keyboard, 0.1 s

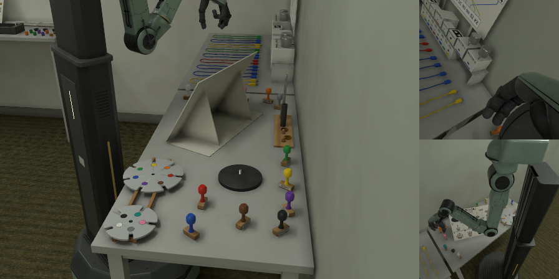R 12 396 1771, -5 100 2, 94 4 35, 57, tips 20 18 149, 30 93 150, 8 94 150, -13 48 80. Base. Camera 728, 0 47 88, 100 0 0

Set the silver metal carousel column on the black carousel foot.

> d7 f6 s15 e2 j1 x4 thumb 0 -1 0
